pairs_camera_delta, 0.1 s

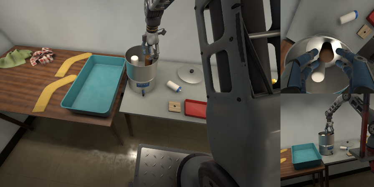R 60 -242 723, 0 57 82, 46 73 -50, 45, tips 18 -31 147, 18 30 146, -18 31 147, -18 -31 147. Base. Camera 729, 0 -57 -82

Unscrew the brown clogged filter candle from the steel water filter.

position x=+1 y=+7 z=+12 rotation rx=+0.2 ry=+0.0 rz=+0.0 grip=-1 thumb thumb_x=+0 thumb_y=+0 thumb_z=+0 index index_x=+0 index_y=+0 index_z=+0 middle middle_x=+0 middle_y=+0 middle_z=+0 ring ring_x=+0 ring_y=+0 ring_z=+0 | base forward=+0 left=+0 turn_left=+0.0
